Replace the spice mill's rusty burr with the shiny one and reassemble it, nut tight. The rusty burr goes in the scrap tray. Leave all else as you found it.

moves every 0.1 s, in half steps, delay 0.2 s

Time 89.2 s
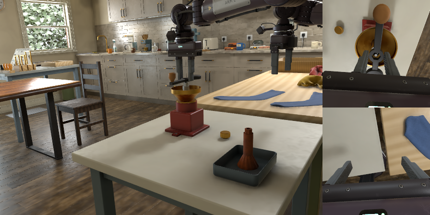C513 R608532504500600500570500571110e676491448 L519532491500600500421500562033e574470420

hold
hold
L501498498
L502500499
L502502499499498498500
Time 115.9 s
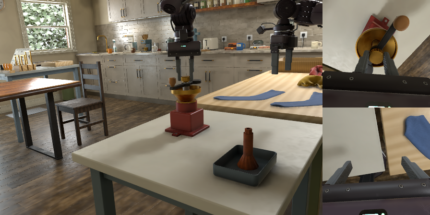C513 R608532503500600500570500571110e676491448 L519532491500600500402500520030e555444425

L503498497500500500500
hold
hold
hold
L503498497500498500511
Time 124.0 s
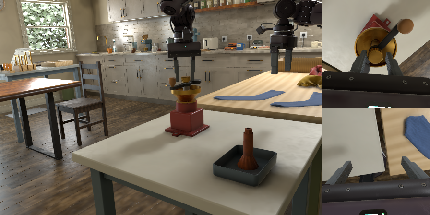C513 R608532504500600500570500571110e676491448 L518533491500600499400500500042e555445425

L505498495501390502500
L505498495502392499500
L505498497502392499500e506522490
L503498497500390500500
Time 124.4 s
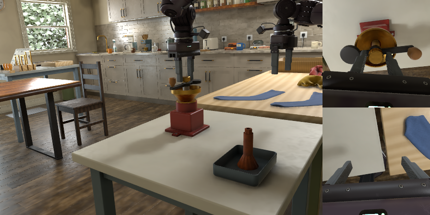C513 R608532503500600500570500571110e676491448 L519532491500600500431500428042e555448423

L503498497500390500500
L505498497500392500500
L505498497500392500500e517528493
L503498497500392500500
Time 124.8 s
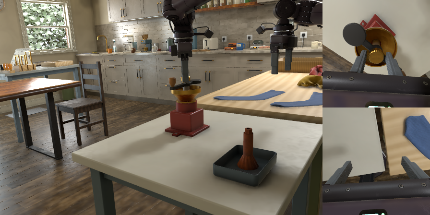C513 R608532503500600500570500571110e676491448 L518533491500600500507500400042e556454420

L503498497500392500500
L503496497498392501500
L504498499500392500500
L504498499501392502500
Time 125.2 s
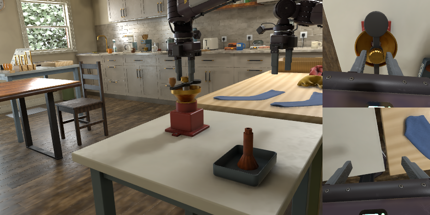C513 R608532503500600500570500571110e676491448 L519533490500600500579500438042e561461418

L503498497501392502500
L503498497500394500500
L501498498500394500500
L502498499500392500500
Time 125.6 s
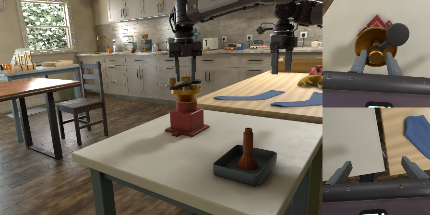C513 R608532504500600500570500571110e676491448 L519533491500600500598500517042e567468417

L501500498500392500500
L501498498499392502500
L503498497499392502500
L501498498500392500500
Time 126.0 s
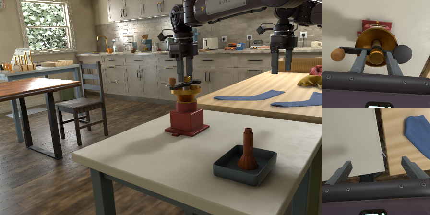C513 R608532504500600500570500571110e676491448 L519533490500600500553500585042e571470417

L501498498500400500479
L501496498501434502500
L501498498501470502500
L501498498500494500500
